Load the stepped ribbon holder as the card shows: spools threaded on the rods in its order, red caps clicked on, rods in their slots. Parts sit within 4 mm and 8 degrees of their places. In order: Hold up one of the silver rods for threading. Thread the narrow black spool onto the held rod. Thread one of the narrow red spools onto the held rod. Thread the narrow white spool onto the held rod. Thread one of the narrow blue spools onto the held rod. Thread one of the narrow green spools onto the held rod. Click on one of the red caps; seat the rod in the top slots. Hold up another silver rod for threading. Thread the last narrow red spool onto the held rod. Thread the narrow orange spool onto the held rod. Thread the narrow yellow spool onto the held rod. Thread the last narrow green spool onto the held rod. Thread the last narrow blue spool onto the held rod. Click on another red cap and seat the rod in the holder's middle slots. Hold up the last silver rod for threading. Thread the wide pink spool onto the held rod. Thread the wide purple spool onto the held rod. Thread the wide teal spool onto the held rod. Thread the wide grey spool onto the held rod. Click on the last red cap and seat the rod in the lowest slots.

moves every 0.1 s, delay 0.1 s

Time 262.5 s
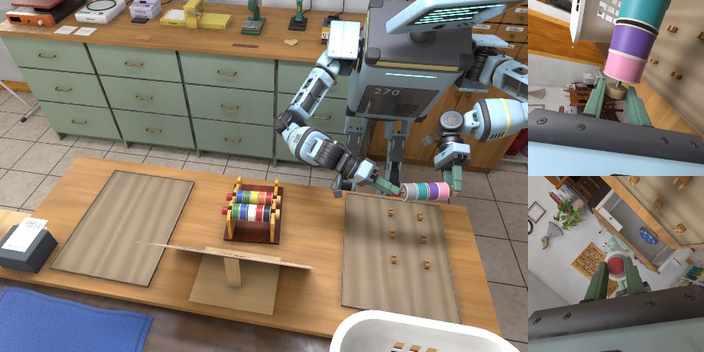C546 R596689416588529462498582557025e522701505 L634690415488541409495591541031e715646464

L503500500
L503500500
hold
hold
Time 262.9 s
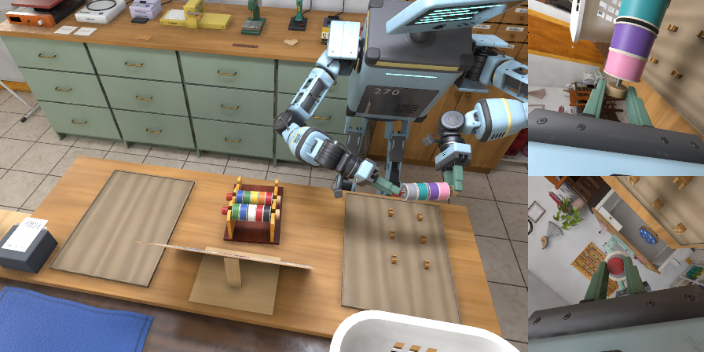C546 R596689416588529462498582558025e522701505 L635690416488541409495591541032e716646464

R497499500
hold
L501500500499499499490
L500500500
hold
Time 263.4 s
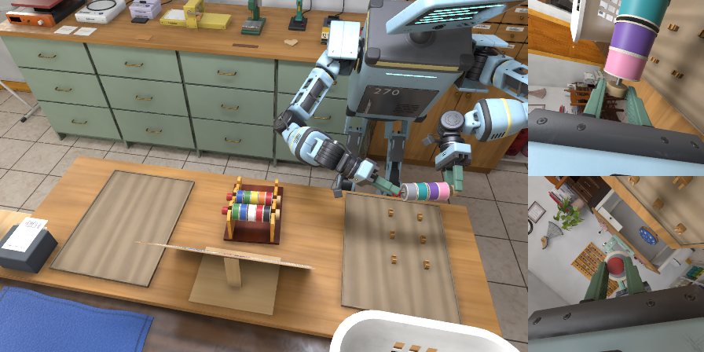C546 R596689416588529462498582557025e522701505 L635690416488540409495591541031e716646464

hold
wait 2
R499500500500500500519
hold
L500499500500500500500
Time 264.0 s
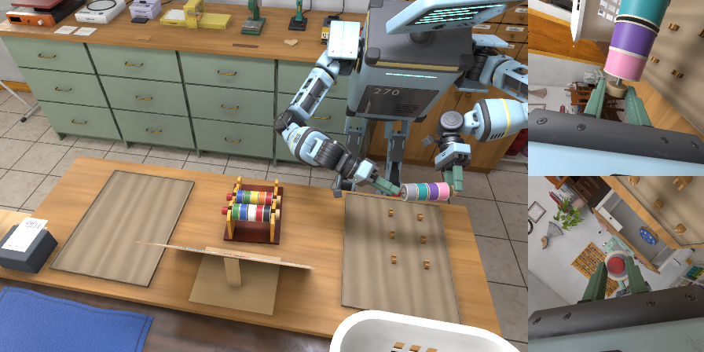C546 R595689416588529462498582557036e522701505 L635690415489540409496591541030e716647464

hold
hold
hold
R488496504 L504500502501501501500
R476493508500501500518 L505500505501502501500
